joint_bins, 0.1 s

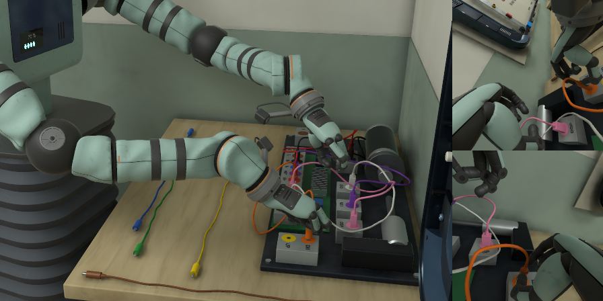R joints 53 13 -37 54 36 -51 79, 658 -35 905, 15 48 -87, 97 -26 2, 9, tips 15 24 90, 15 54 91, 5 37 58. L joints 61 21 -43 61 51 -52 15, 673 53 984, 33 5 -94, -74 63 -23, 11, tips 14 -23 91, 15 -56 92, 5 -37 62. Torso joints 331. Base. Camera 918 -997 1484, -37 84 -40, 91 41 1

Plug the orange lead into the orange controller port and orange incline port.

134 125 126 124 129 116 131 27 128 128 128 128 128 128 128 128 128 128 128 128 128 128 128 128 35 128 128 128 128 128 128 128 128 128 128 128 128 128
